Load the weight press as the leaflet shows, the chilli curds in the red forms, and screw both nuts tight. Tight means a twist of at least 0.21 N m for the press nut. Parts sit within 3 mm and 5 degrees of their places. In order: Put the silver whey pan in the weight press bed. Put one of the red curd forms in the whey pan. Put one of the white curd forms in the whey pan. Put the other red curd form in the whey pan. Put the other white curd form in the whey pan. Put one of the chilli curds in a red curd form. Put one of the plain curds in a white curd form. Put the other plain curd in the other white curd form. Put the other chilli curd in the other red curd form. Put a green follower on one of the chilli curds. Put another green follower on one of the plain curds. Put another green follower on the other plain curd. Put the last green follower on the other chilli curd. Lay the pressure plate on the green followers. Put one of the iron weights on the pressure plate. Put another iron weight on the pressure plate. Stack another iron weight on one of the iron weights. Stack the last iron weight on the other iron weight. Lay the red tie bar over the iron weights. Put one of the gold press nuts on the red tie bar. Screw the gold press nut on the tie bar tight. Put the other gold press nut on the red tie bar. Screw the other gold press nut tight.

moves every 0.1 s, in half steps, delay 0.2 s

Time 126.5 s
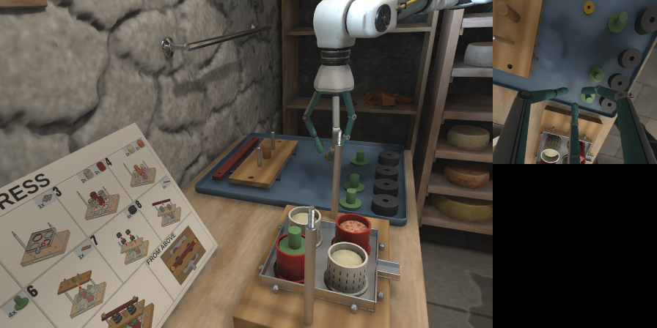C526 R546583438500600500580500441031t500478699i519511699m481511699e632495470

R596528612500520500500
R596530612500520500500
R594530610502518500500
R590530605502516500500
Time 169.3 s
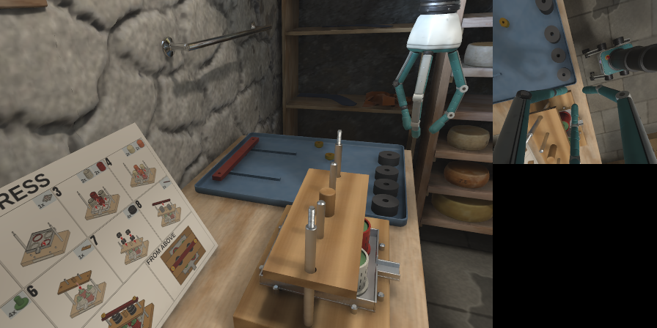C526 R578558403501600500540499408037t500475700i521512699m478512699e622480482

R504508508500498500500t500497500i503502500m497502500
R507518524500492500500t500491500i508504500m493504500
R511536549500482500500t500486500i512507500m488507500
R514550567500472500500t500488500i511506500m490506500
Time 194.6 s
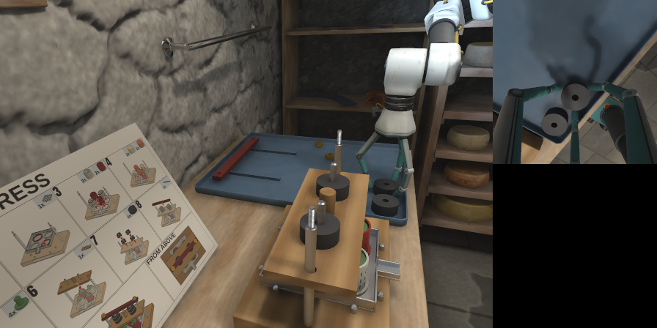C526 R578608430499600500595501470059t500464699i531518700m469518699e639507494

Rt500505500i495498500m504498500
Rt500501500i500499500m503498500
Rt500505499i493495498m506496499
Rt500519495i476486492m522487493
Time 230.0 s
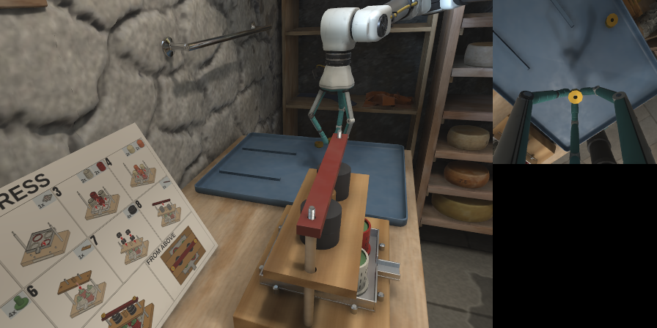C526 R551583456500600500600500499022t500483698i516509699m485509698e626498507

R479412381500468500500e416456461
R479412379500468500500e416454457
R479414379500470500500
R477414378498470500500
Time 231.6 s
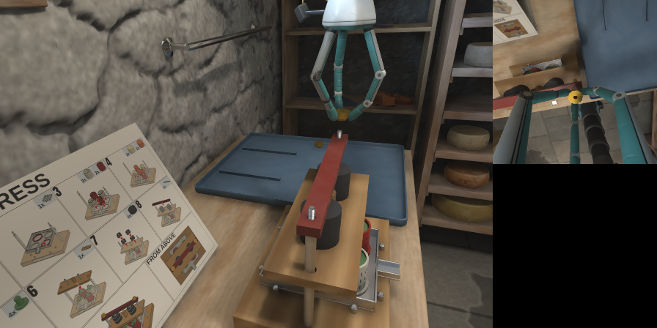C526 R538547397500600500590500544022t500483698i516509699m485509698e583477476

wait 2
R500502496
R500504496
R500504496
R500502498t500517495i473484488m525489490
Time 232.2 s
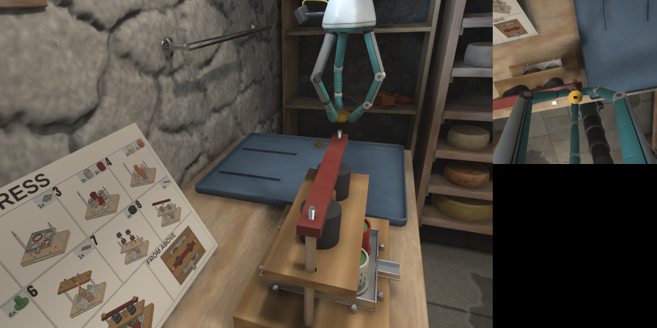C526 R538548397500600500590500544022t500483698i516509699m485509698e583478476

hold
hold
hold
R502502498
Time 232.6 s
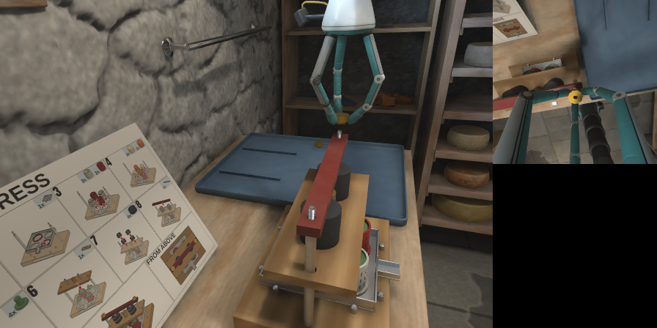C526 R538548397500600500590500544022t500483698i516509699m486509698e583478476

R502506498
R502514498
R500522496
R502528496
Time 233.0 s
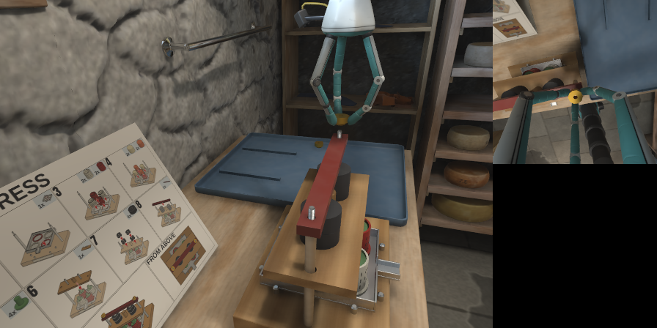C526 R538549397500600500590500544022t500483698i516509699m486509698e583479476

R502530496
hold
R502510498
Ri472486488
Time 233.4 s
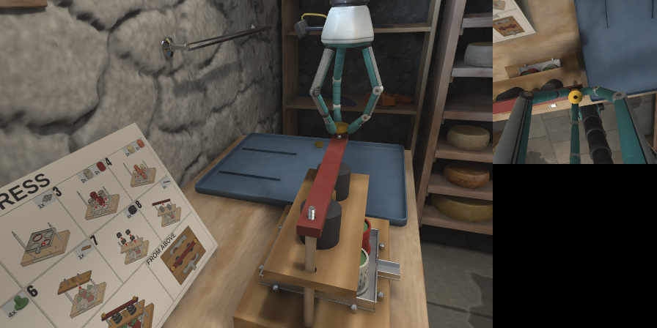C526 R538554397500600500590500544022t500483698i516509699m486509698e583482476

hold
hold
R500500498500546498500
R500500500500592500500e504490502
R500500500500632500500
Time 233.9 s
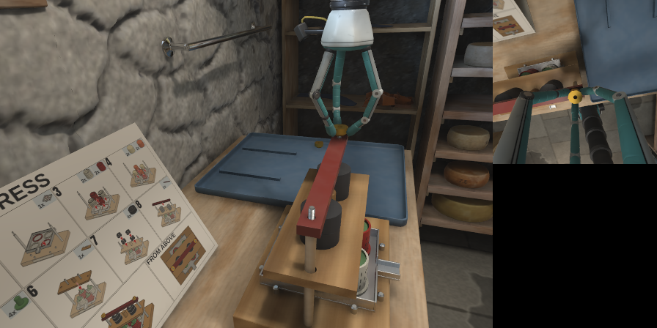C526 R538554397500600500590500544022t500483698i516509699m486509698e583482476

R502500500500646500500e506482502
R502502498500650500500
R502502498500652500500e504482500
R502500498500652500500
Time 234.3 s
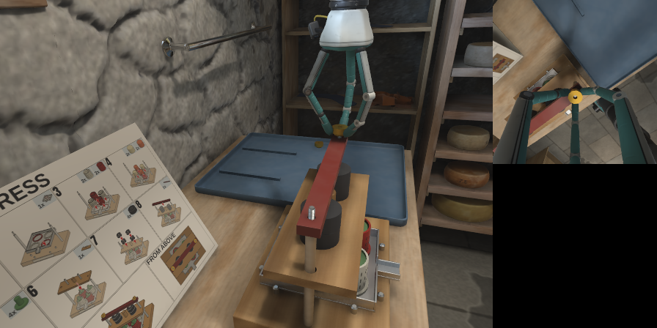C526 R537554397500600500598500478022t500483698i516509699m485509698e583479476

R504500498500652500500t501517495m524487490e506478500
R504502498500652500500
R504502498500652500500e504476496
R502502498500652498500
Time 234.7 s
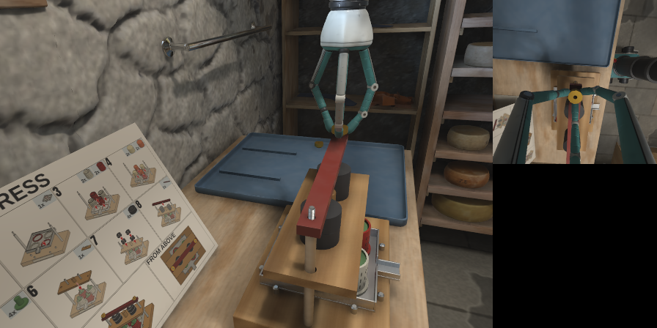C526 R537554397500600500550500413022t500483698i516509699m485509698e584476476

R502502496500652498500
R502502496500652500500e502482496
R502502496500652500500
R502500496500650500500e506474496
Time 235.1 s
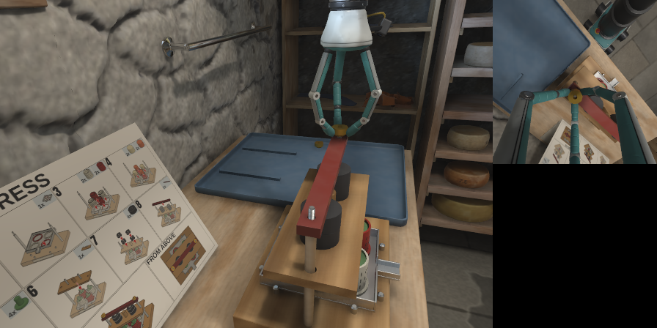C526 R537554397500600500469500405022t500483698i516509699m485508698e584472475

R502502496500650500500
R502502496500652500500
R502502496500652500500e506472494
R502502496500652500500
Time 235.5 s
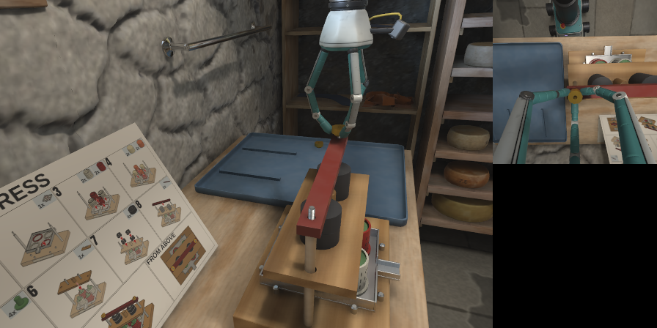C526 R537554397500600500409500458022t500483698i516509699m485508698e585468474

R502502496500652500500
R500502496500652500500
R500502496500652500500t501517494m525489490e506472492
R500502496500652500500
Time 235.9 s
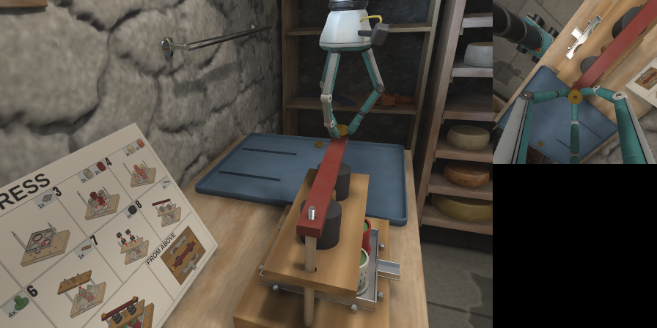C526 R538555397500600500408500539022t500483698i516509699m485508698e585464473

R500502496500644500500t501513496i479489492m519492493
R500500496500602500500t500504499i493496498m506497498
R500500496500548500500t500499500i500501500m499500500
R500500496500474500500t500499500i501501500m499500500e500504502
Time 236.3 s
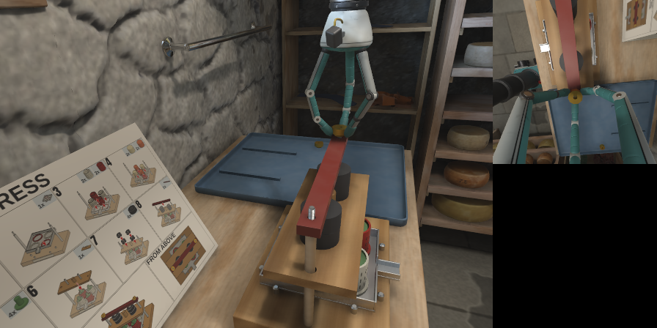C526 R538555397500600500465500594023t500483698i516509699m485509698e586459471

R500500498500414500500t500498500i501501500m499500500
R500498498500374500500t500498500i501501500m498501500
R500498498500358500500t500495500i504502500m496503500e497528514
R500498496500352500500t500495500i505502500m495503500
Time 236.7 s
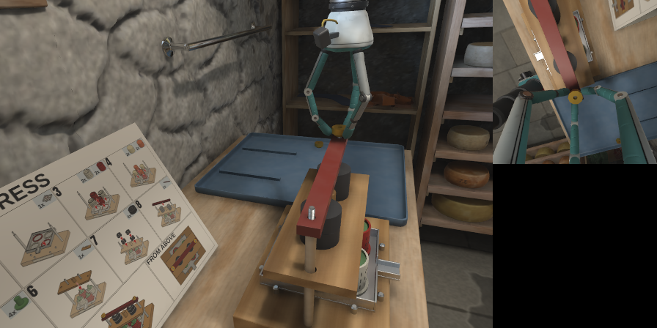C526 R538555397501600500453500588028t500480698i518511699m482509699e586461472

R500498496500350500500t500496501
R502498496500350500500t500498501
R500498498500350500500m500501501e497530512
R502498498500350500500t500499500
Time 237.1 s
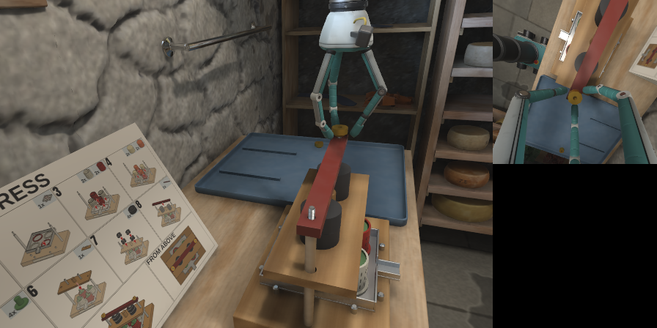C526 R538555397501600500404501527039t500475699i523513699m477513699e585466473

R502498498500350500500
R502498498500350500500e498526508
R500498498500350500500
R500498496500350500500
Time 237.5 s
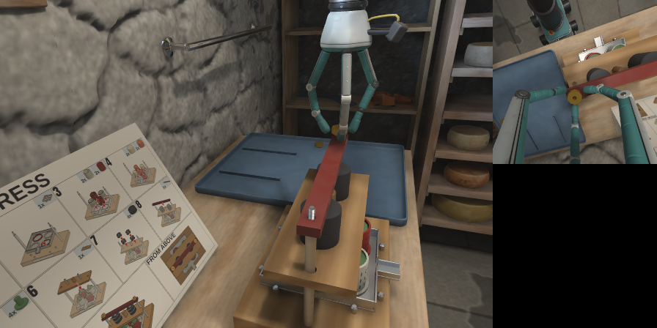C526 R538555397501600500415501448040t500474699i523513699m477513700e584470475

R502498496500350500500e500522508
R502498496500350500500
R502498498500350500500
R502498498500350500500e500520506
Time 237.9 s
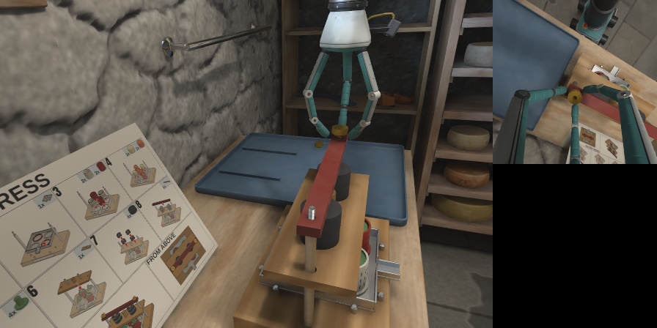C526 R537555397501600500480500402040t500473699i523513699m478513700e584474475

R500498496500350500500
R500498496500350500500
R502498496500350500500
R502498498500350500500e500522506
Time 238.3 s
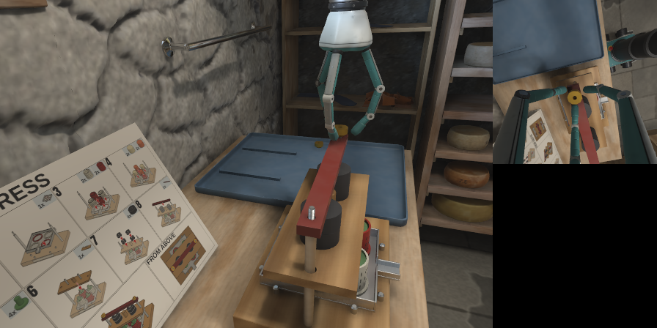C526 R538555397501600500558500419040t500473699i523513699m478513700e583477476

R502498498500350500500
R500496498500350502500e502516506
R502498496500350500500t500502500i498499500m503498500
R502498498500350500500t500508500i493496500m508495500
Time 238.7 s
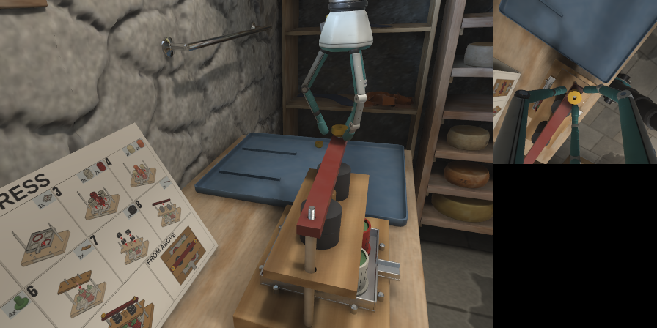C526 R538554397501600500599499487040t500473699i523513699m478513700e583481476

R502498498500358500500t500512500i490495500m510494499e500518504
R500498496500394500500t500510500i491495500m505497499
R500498496500442500500t500501500i500499500
R502498496500516500500t500507497i491493496m512494496
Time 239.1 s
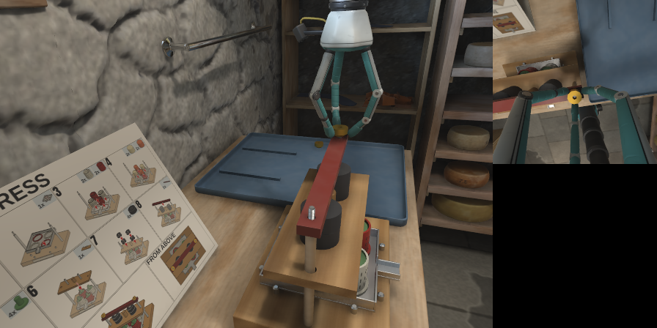C526 R538554397500600500578500563026t500481700i517511700m484509700e582483476

R502498498500580500500t500514494i482488492m521488492e504490502
R502498498500624500500
R500498498500644500500t500514495i481490493
R500498498500650500500t500515495m518487492e506480502
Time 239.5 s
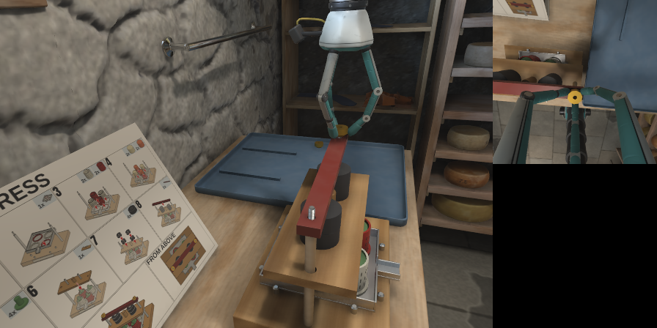C526 R538555397501600500583499556023t500482699i517509699m486510699e583482476

R500498498500652500500i480490492m518486492
R502498498502652500500t500515495i480489492
R502498498502652500500t500516495i479488492m520485491
R502498498502650500500t500517494i478488491e504478498
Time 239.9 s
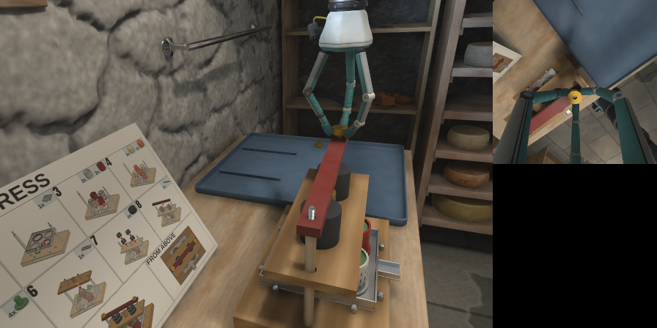C526 R537555397501600500598499478023t500482699i516509699m486510699e583479476

R502498498502652500500m521484490
R502496498500652500500i477487491
R502498498500652500500t500519493i475486489m524482488e506480500
R502498498500652500500m524482489
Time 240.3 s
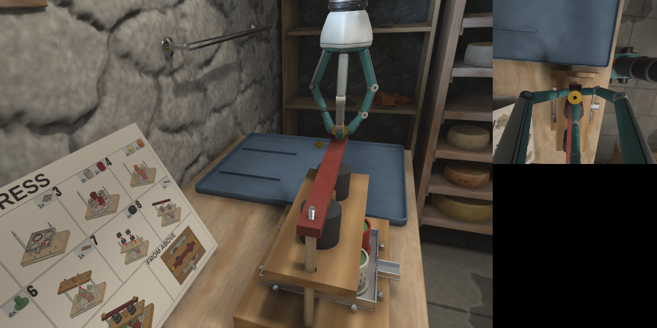C526 R537555397500600500550500413023t500482699i516509699m486510699e583476476

R502498496500652500500
R502496496500652500500e504476496
R502496498500650500500
R502496496502650500500
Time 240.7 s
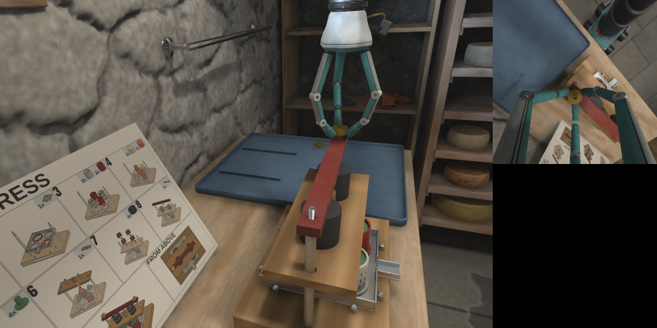C526 R537555397500600500469500405022t500482698i515509699m486509699e584473475

R502498496500652500500e504474494
R502498496500652500500
R502496496500652500500
R502496498500652500500e506474494
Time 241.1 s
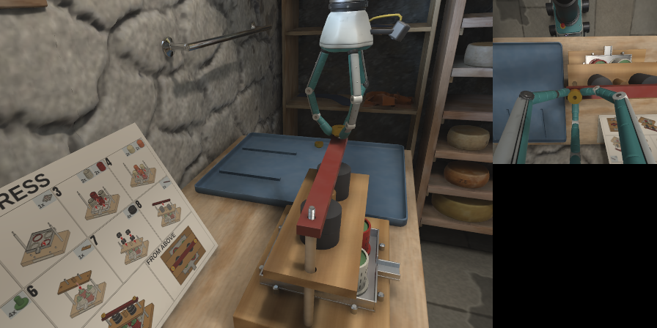C526 R537555397500600500409500458022t500482698i515509699m486509699e585468474

R502496496500652500500
R502496496500652500500e508468492
R502498496500652500500
R502498496500652500500i476485490m524481489
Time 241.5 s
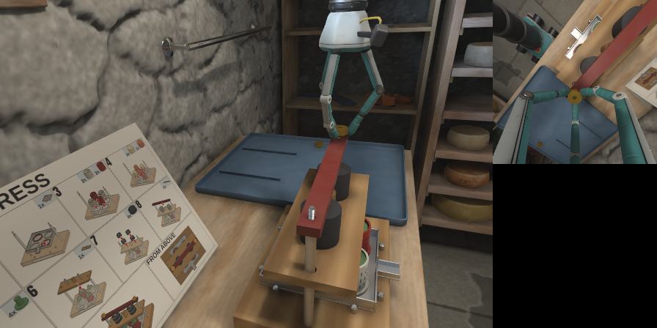C526 R537555397500600500408500539022t500482698i515509699m486509699e585464473

R502496496500644500500e507470490
R502496496500606500500
hold
hold
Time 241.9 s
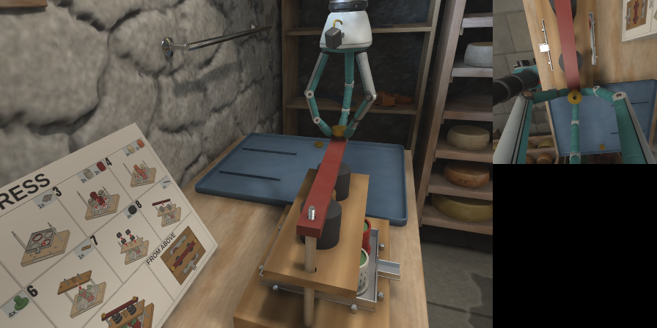C526 R538555397500600500465500594022t500482698i516509699m486509699e586459471

hold
hold
hold
R500496496500498500500t500510497i487492495m512490495
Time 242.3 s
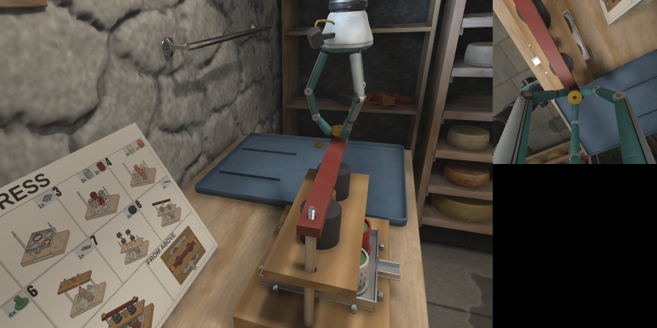C526 R538555397501600500481500598022t500482698i516509699m486509699e586458471

R500496496500488500500t500499500i500500501m500500501
R500496496500450500500i501500500m499500500
R502496496500410500500t500499500i501501500m499501500
R502498498500378500500t500498500i502500499m499501499e499528516
R502498498500362500500t500497500m499501500
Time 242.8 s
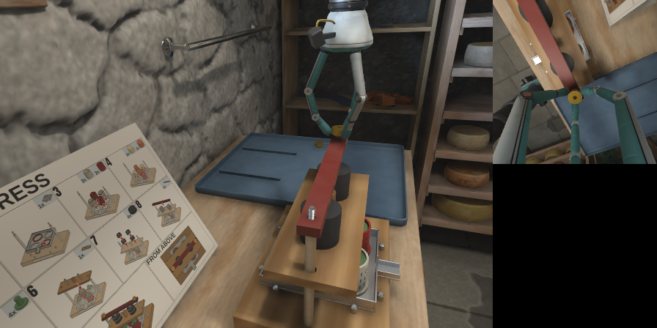C526 R537555397501600500469500595027t500481699i517511700m483510700e586460471

R500498498500358500500t500494500i504502500m494503499
R500498496500356500500i504502501e497530514
R500500498500356500500t500497501m496502500
R502498498500356500500
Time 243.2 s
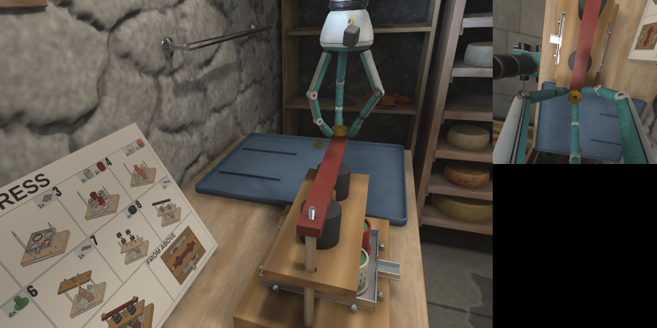C526 R538554397500600500413500549035t500476699i520512699m479512699e585465473

R502500498500356500500e499528512
R502498498500356500500
R500498498500356500500
R502498496500356500500e498526508
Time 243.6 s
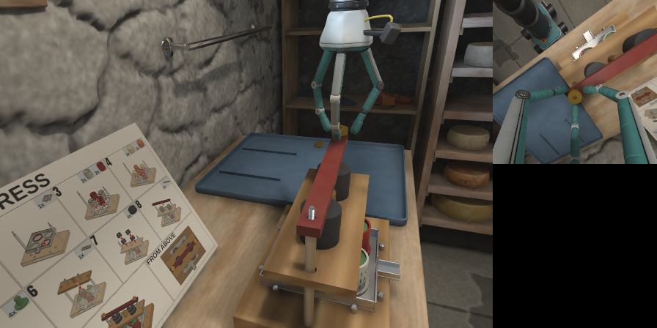C526 R537555397500600500404500473039t500474700i522513700m477514700e585469474

R502498496500356500500
R502498498500356500500
R502498498500356500500e498520504
R500498498500356500500
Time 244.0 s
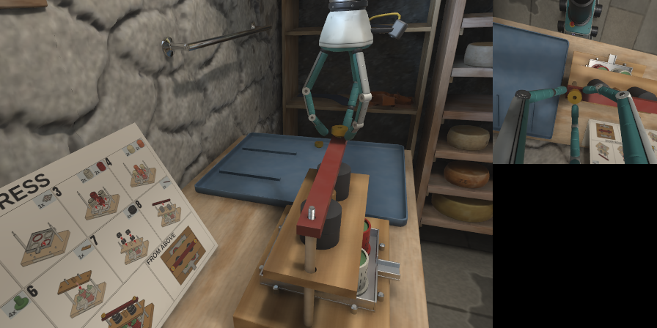C526 R538555397500600500451500413039t500474700i522513700m477514700e584473475

R500498498500356500500
R500498496500356500500e498520504
R502498496500356500500
R502498496500356502500
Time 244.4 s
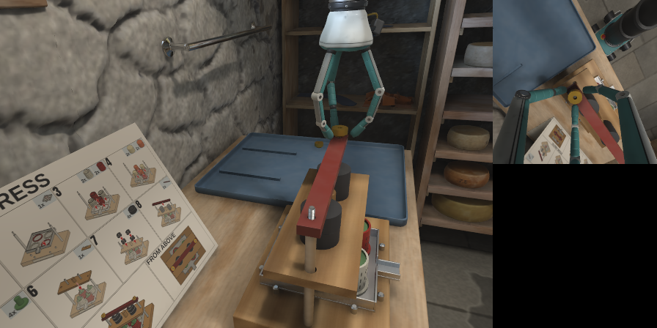C526 R537555397501600500528500404039t500474700i522513700m477514700e583476476

R502498496500356502500
R502498496500356502500e500518504
R500498498502356500500
R502498498500356500500
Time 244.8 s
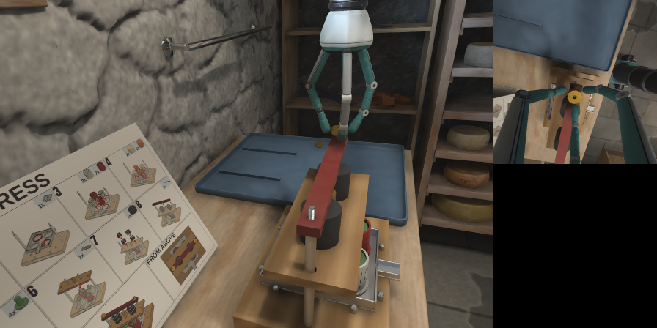C526 R538555397500600500588500452039t500474700i522513700m477514700e583480476

R502498496500356500500e500518504
R502500498500356500500t500503500i497498500m502498500
R502498498500356500500t500509500i492495500m507495500
R500498498500362500500t500512500i490494500m511494500e502512504
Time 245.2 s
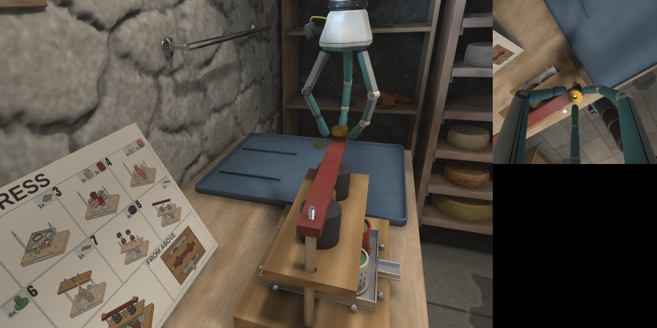C526 R538555397500600500596500529039t500474700i522513700m477514700e583482476

R500498496500396500500t500503499i496498499m504498499
R500498498500444500500t500507497i489493495m510495496
R502498498500518500500t500513494i483488491m518491492
R502498498500580500500i484488493
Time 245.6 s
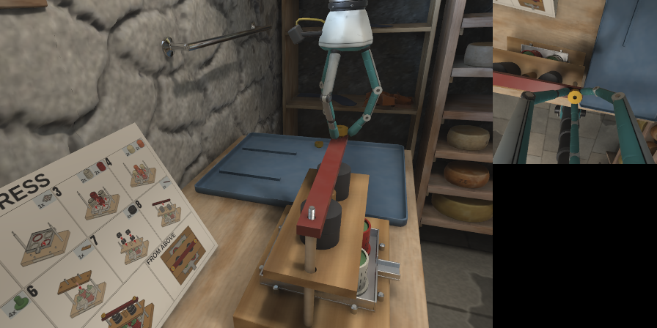C526 R538555397501600500555500583026t500481700i516511700m482509700e582484476

R502498496500624502500t500512496
R500496498502642502500m515492494e504486502
R500496498502650500500
R500496498500650500500e504480500
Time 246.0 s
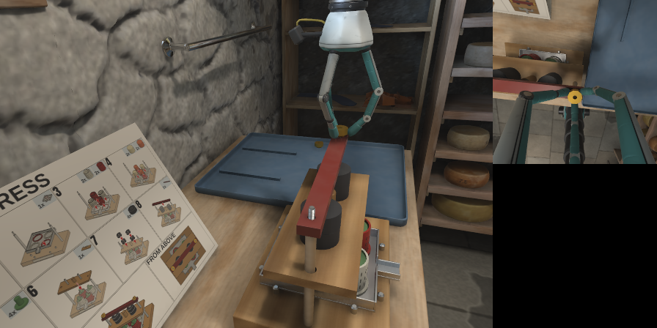C526 R538555397500600500583500556023t500482698i516509699m484509698e583483477

R500498498500652500500t500514496i481488492m518491494
R502496498500652500500t500511497i483489493m515493495e506476500
R502496498500652500500t500512496i482488492m516492494
R502496498500652500500t500514495i479487491m519490493
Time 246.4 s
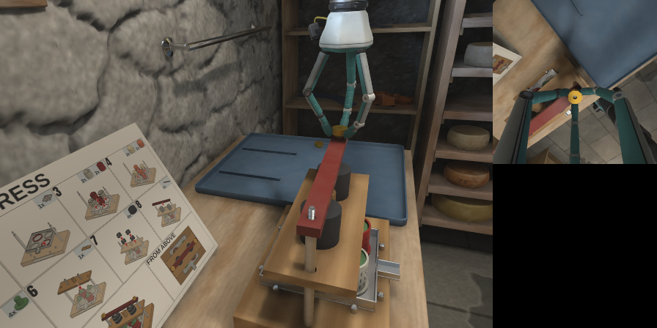C526 R537555397500600500597500477023t500482698i516509699m484509698e583480476

R502496498500652500500t500512496i483490493m515492494
R502498498500652500500i481489492m516491494e504478498
R502498498500652500500t500511497i483489493m515492495
R502496496500652500500
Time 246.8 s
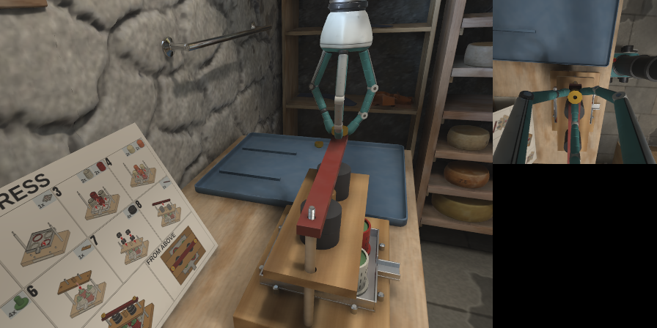C526 R537555397500600500548500412023t500482698i516509699m485509698e584477476

R502498496500652500500e504476496
R502498496500652500500
R504496496500652500500
R502496496500650500500
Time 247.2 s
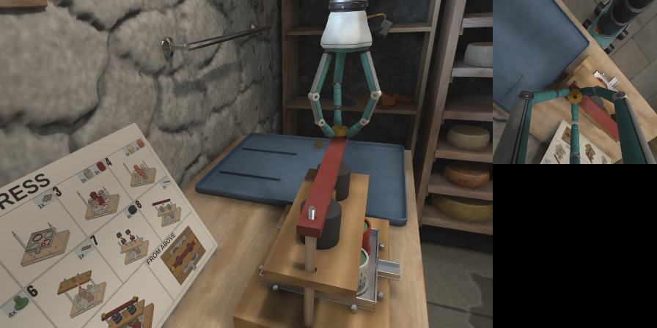C526 R537555397500600500468500405023t500482698i516508699m485509699e584473475

R502496496500650500500t500513496i481489492m516492494e504474494
R502498496500650500500t500515495i478488491m518490493
R502498496500652500500t500513496i481489492m515492494
R502498496500652500500m516492494e506472494
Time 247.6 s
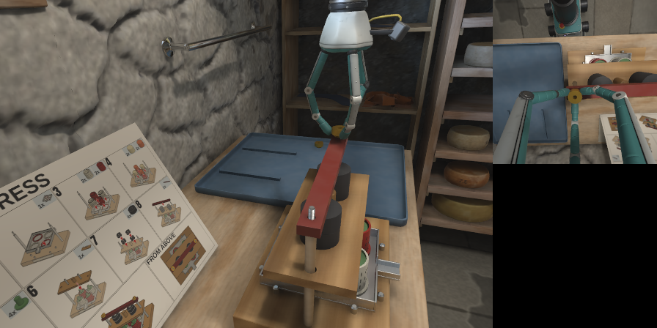C526 R537555397500600500409500459023t500482698i516509699m485509699e584469474

R502496496500652500500t500514495i479487491m519490493
R500496496500652500500t500511497i483489493m515492495
R500496496500652500500t500513496i480488492m517491493
R500498496500652500500t500511497i483489493m515492495e508470492
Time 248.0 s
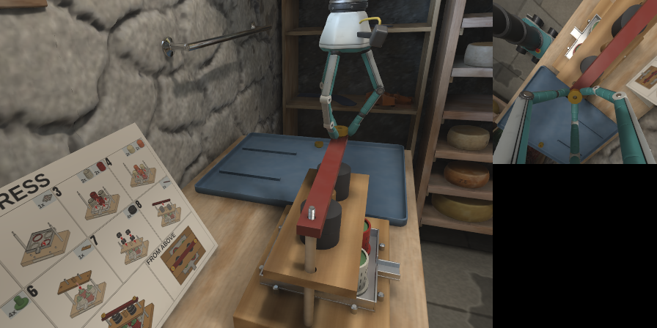C526 R538555397500600500408500540023t500482698i516509699m485509699e585464473

R500496496500652500500t500513496i480488492m517491493
R500496496500644500500t500511497i483489493m515493495
R500496496500606500500t500512496i481489492m516492494
Rt500511497i482489493m515492495
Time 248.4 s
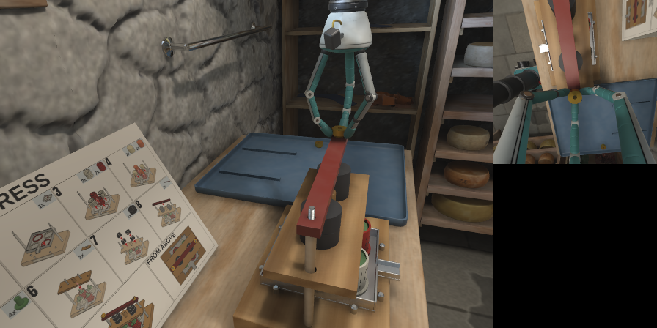C526 R538555397501600500468500595023t500482698i516509699m485509699e586460471

Rt500513496i480488492m517491493
R500496496502508500500t500515495i477486490m520489492
Rt500517494i475485488m522488490
hold
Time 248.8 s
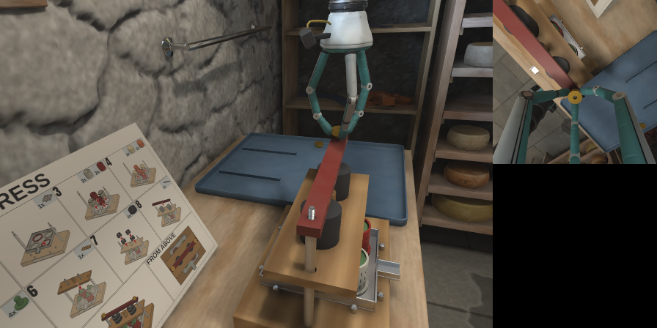C526 R538555397501600500503500600023t500482698i516509699m485509699e586458470

hold
R500496498500496502500t500508497i487492495m511494496
R500496498500486502500t500499500i500500501m500500501
R500496498500448500500i501500500m499501500e501510510
